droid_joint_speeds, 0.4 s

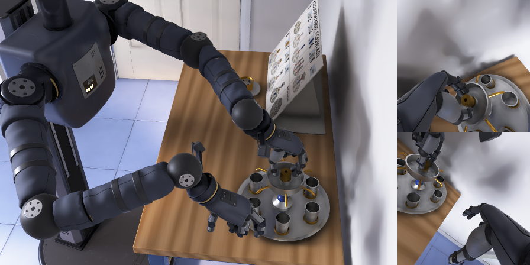R joints 71 50 -59 90 65 -71 17, 639 -276 153, 0 -4 -100, 95 30 -1, 90, tips 15 -6 124, 23 99 126, 6 99 125, -10 40 66, -21 39 59. L joints 87 -12 -83 37 46 -85 79, 704 -49 140, 0 0 -100, -88 -48 0, 31, tips 15 -21 125, 24 -67 126, 6 -67 125, -10 -40 66, -22 -39 60. Torso joints 655. Base. Camera 853 -927 1086, -30 67 -68, 93 37 -4

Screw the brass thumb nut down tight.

[0.00, 0.00, 0.00, 0.00, 0.00, 0.00, 0.00, 0.06, 0.000, 0.000, 0.000, 0.000, 0.000, 0.000, 0.000, 0.000, 0.000, 0.000, 0.000, 0.000, 0.000, 0.000, 0.000, -0.02, -0.01, 0.00, -0.01, -0.01, 0.01, 0.01, 0.94, 0.000, -0.021, -0.002, 0.000, 0.014, 0.000, 0.000, 0.016, -0.002, 0.000, 0.000, 0.000, 0.000, 0.000, 0.000, 0.000, 0.000, 0.000, 0.000]
